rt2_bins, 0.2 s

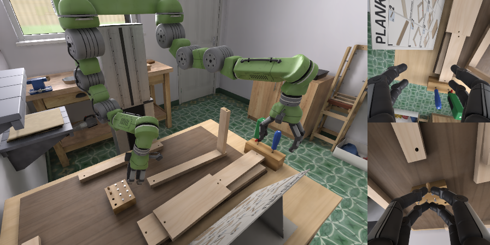R 397 -201 106, -15 -28 -95, 95 -30 -6, 4, tips 18 -9 147, 18 11 147, -18 7 146, -18 -5 147. L 707 254 288, 0 0 -100, -98 -21 0, 89, tips 18 52 147, 18 -52 147, -18 -52 147, -18 52 147. Base. Camera 963 -342 700, -70 49 -52, 58 82 -1

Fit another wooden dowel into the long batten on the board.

0 126 158 122 128 122 149 255 128 128 128 128 126 127 128 127 128 128 130 127 128 128 128 128 128 128 75 128 128 128 128 128 128 128 128 128 128 128 128 128 128 128
